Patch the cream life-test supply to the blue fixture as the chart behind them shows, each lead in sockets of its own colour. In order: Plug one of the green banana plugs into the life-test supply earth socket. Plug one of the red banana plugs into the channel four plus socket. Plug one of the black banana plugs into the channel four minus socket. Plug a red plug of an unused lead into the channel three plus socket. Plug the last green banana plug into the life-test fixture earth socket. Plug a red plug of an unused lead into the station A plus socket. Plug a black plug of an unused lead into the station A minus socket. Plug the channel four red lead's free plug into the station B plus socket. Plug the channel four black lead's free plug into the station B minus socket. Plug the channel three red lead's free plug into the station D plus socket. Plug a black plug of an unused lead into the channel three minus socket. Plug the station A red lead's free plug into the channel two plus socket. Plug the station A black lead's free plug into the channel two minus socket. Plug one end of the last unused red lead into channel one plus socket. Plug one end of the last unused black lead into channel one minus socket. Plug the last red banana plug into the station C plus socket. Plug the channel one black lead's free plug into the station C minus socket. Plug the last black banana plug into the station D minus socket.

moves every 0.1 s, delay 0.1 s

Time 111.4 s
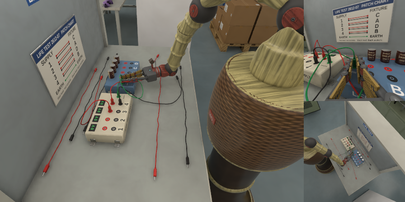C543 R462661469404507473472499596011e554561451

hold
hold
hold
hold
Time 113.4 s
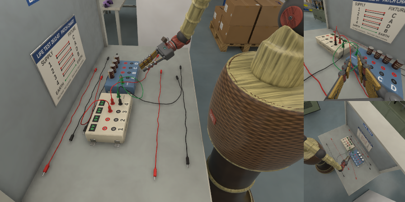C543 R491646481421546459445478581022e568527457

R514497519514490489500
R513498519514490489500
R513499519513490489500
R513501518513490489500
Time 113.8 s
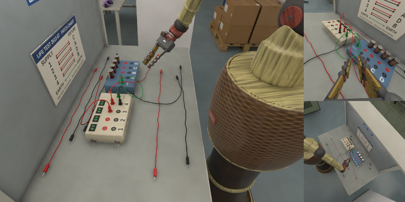C543 R496646490435564459431473567022e568520457

R513500519513490489500
R513500519513491490500
R513501519513491490500
R513503518513490489500
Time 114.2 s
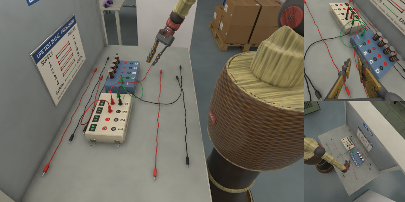C543 R501647498451580465419473552022e566515457

R513503518514490489500
R513504519514491490500
R513505519513491490500
R513506519513491489500
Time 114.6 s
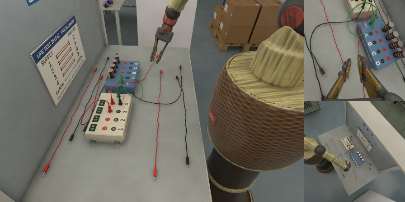C543 R506649506468592476409478535022e563512456

R513507520513491489500
R513509520513490489500
R513511519513490490500
R512512518513491490500
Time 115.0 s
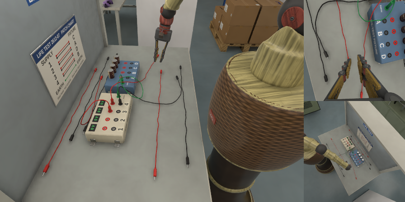C543 R511653515485598490403487519022e559512456

R511513515512493491500
R510515511510494492500
R508516507508495494500
R505516504506496496500
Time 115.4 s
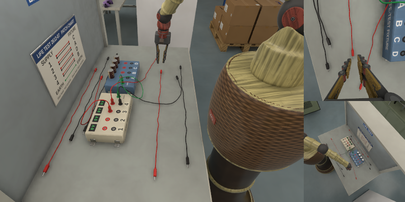C543 R515660522498600505400497507022e556515455

R504514500503497498500
R503511498501499499500
R502506498
hold
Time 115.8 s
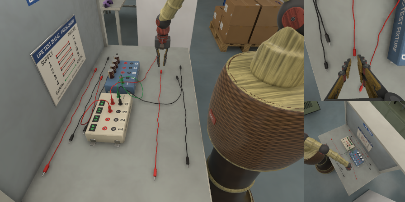C543 R516666523500600508400500504022e554519455

hold
hold
R501498499
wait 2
R500505490
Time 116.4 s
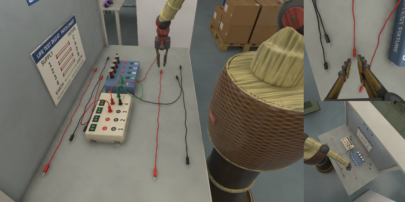C543 R516666522500600508400500504022e554520455

R499513482501501500500
R499519481500502500500
R499519488
R501517495500501500500
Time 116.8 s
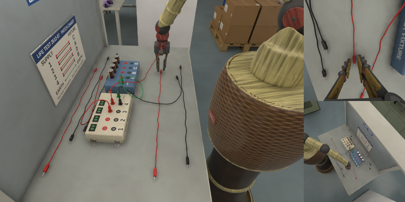C543 R516671517501600509400500506022e553522454

R502512498
R501504500
hold
hold
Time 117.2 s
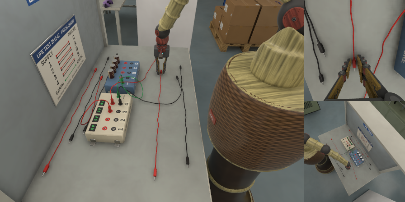C543 R516676516500600508400500507022e552526454

hold
hold
R502501499501501500478
hold
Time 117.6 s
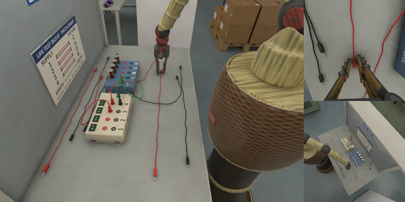C543 R515676516500600508400500507022e552526455

hold
hold
hold
hold
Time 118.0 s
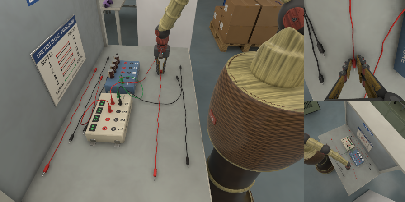C543 R515676516500600509400499507016e552526455

hold
hold
hold
hold
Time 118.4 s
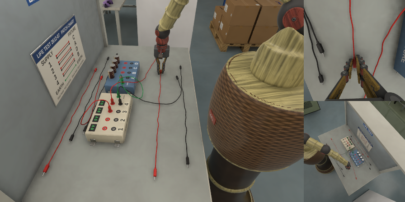C543 R515677516500600509400499507012e552526454

hold
hold
R502491498
R501480497499500500500
R497471496496502503500
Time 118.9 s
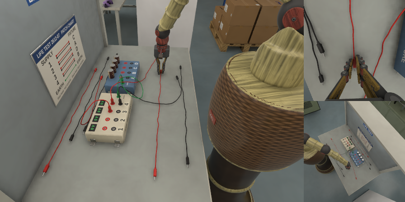C543 R516676516500600509400500507011e552525454

R495469493492505506500
R492470492489508509500
R489471490487509510500
R486473489486510511500
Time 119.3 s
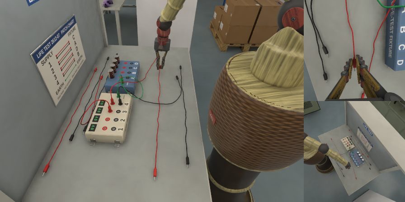C543 R513664514493600500401493514011e555517454

R485475488486510512500
R485477487486510512500
R485479487486510512500
R484481487486510512500
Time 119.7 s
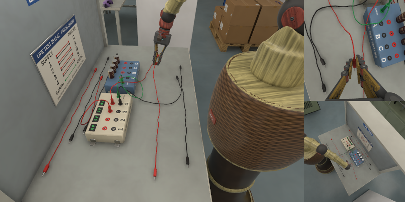C543 R507655509477596483406483530011e559513456

R483483487486509512500
R483485486486510512500
R483486486486510512500
R483486486486510512500
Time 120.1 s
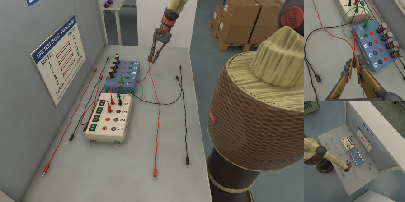C543 R500648504459586470415476547011e562514458

R482487486486510512500
R482488485486510512500
R482489485486510512500
R481489486486510512500
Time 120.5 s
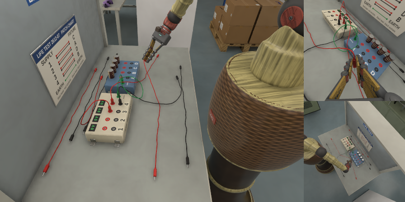C543 R492644498442571461427474563011e564517460

R480490487486510512500
R480491486487510512500
R480492486487510512500
R479494485486510512500
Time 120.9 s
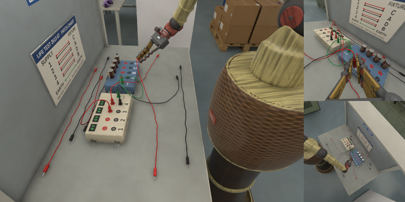C543 R485641493428555458439477575011e564522461

R478495486486510512500
R477497487487510512500
R476499488487510512500
R476504488487510511500
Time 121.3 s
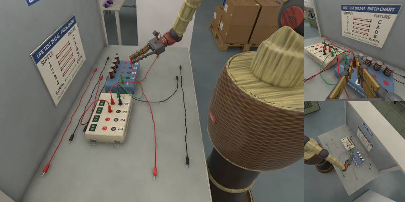C543 R476639488415535461453484587011e561530460

R476509490487510511500
R479513494489509510500
R483517496491507508500
R486519498495505505500
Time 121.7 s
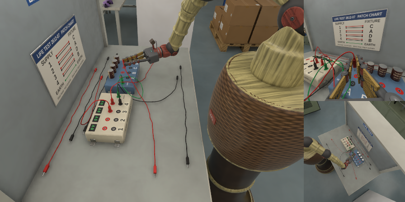C543 R464643484406512469468496595011e556544459

R489520498
R492516499500501500500
R495511500
hold
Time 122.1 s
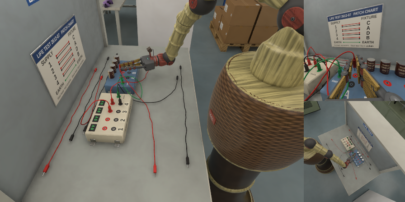C543 R459651483404507472472499596011e553556458

R501500499
hold
hold
hold
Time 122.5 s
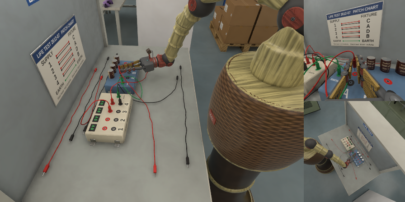C543 R458653483404507472472499596011e553557458

R501501499
R501505499500500499500
R501506499
R501504499
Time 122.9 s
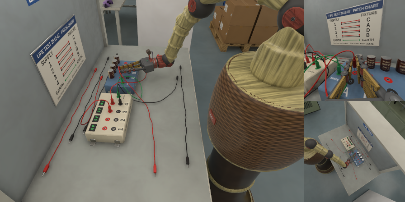C543 R458654483404507472472499596011e553558458

R502503499
R501502499
R501502499e505515491
R501502499
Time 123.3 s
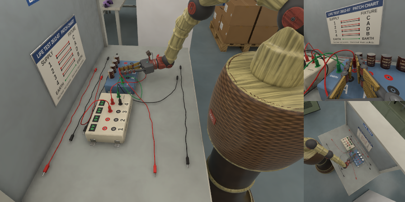C543 R458657484404508472472499596011e553560458

hold
hold
R501503499
R501507499
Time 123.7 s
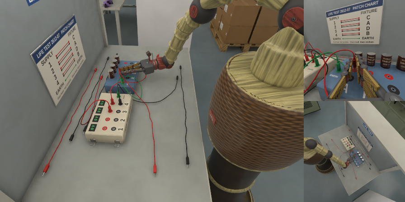C543 R458657484404508472472499596011e554563455

R501509498501500499500
R501509498501500498500
R501510498
R501511498501501497500
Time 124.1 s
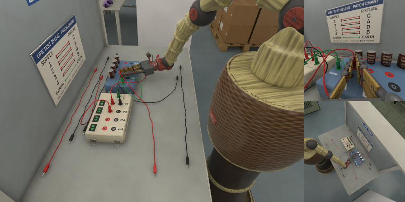C543 R458660484404508472472499596011e554566455

R501511497
R501512497501501496500
R501513497
R501512497
